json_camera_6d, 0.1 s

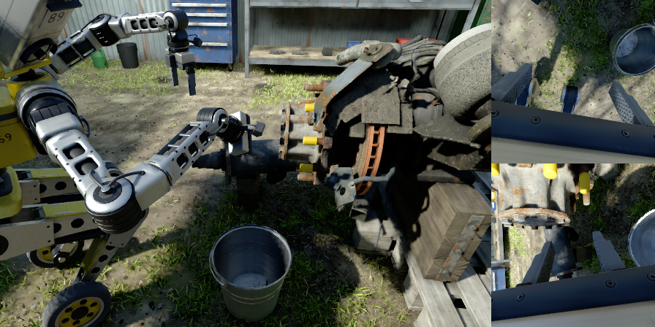R 38 -57 878, 56 22 80, 7 95 -31, 55. L -214 -266 1034, 0 83 56, 62 44 -65, 110. Camera 1096, 0 -83 -56
{"right": {"position": [0.038, -0.057, 0.878], "rotation": [0.827, -0.230, -0.513, 0.074, 0.949, -0.306], "gripper": 0.055}, "left": {"position": [-0.214, -0.266, 1.034], "rotation": [0.784, -0.347, 0.515, 0.621, 0.436, -0.652], "gripper": 0.110}}

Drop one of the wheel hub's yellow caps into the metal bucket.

{"right": {"position": [0.056, -0.060, 0.890], "rotation": [0.760, -0.154, -0.631, 0.036, 0.980, -0.195], "gripper": 0.055}, "left": {"position": [-0.214, -0.266, 1.034], "rotation": [0.784, -0.347, 0.515, 0.621, 0.436, -0.652], "gripper": 0.110}}
